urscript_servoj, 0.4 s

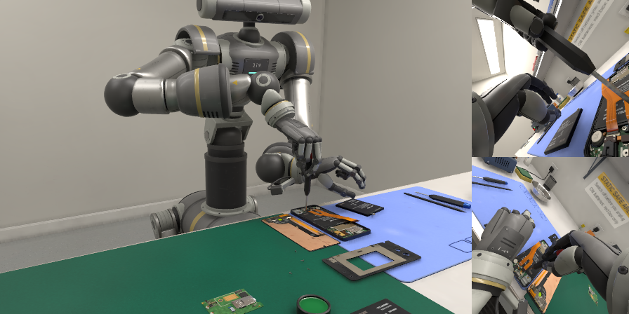R joints 91 51 -72 115 43 -65 47, 671 -138 96, 11 -1 -99, 94 32 10, 1, tips 13 33 104, 21 47 106, 4 46 105, -8 36 47, -19 35 43. L joints 54 -11 -52 71 -76 -88 76, 705 -28 50, 63 53 -56, -52 -25 -82, 19, tips 13 -24 104, 20 -55 105, 6 -55 105, -8 -34 56, -18 -32 50. Torso joints 163. Camera 1250 -619 298, -86 46 -23, 48 88 0
servoj([1.5820, 0.8844, -1.2654, 2.0006, 0.7584, -1.1351, 0.8257]) # right
rq_move(253) # right
set_thumb([0.013, 0.033, 0.104]) # right
set_index([0.021, 0.047, 0.106]) # right
set_middle([0.004, 0.046, 0.105]) # right
set_ring([-0.008, 0.036, 0.047]) # right
set_little([-0.019, 0.035, 0.043]) # right
servoj([0.9386, -0.1961, -0.9100, 1.2453, -1.3287, -1.5401, 1.3228]) # left
rq_move(196) # left
set_thumb([0.013, -0.024, 0.104]) # left
set_index([0.020, -0.055, 0.105]) # left
set_middle([0.006, -0.055, 0.105]) # left
set_ring([-0.008, -0.034, 0.056]) # left
set_little([-0.018, -0.032, 0.050]) # left
set_torso([0.163])

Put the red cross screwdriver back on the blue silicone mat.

servoj([1.5814, 0.8915, -1.2658, 1.9893, 0.7895, -1.0994, 0.7615]) # right
rq_move(254) # right
set_thumb([0.014, 0.044, 0.100]) # right
set_index([0.019, 0.039, 0.103]) # right
set_middle([0.005, 0.040, 0.103]) # right
set_little([-0.018, 0.035, 0.043]) # right
servoj([0.9395, -0.1965, -0.9096, 1.2448, -1.3287, -1.5398, 1.3223]) # left
rq_move(195) # left
set_thumb([0.013, -0.023, 0.104]) # left
set_index([0.021, -0.055, 0.105]) # left
set_ring([-0.008, -0.034, 0.055]) # left
